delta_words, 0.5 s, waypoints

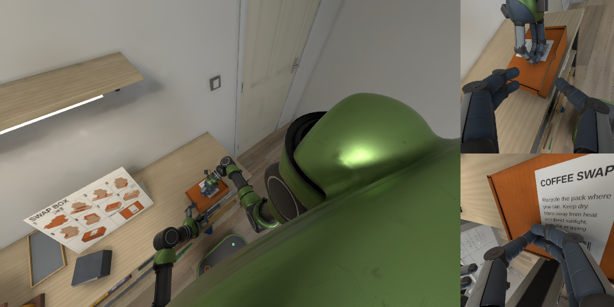R -149 895 326, -41 85 -33, 66 53 53, 0, tips 0 -9 144, 12 -1 143, -12 0 144. L -159 828 214, 13 57 81, 79 43 -43, 54, tips 0 36 145, 12 -35 146, -12 -35 146. Base. Camera 1778, 0 82 57, 100 0 0

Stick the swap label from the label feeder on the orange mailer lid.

R left 35 down 3 away 39 tipaway 0t500501500i500506503m500503501 L left 1 down 1 away 1 tipleft 1 open 1i500500500m500500500 B500500500
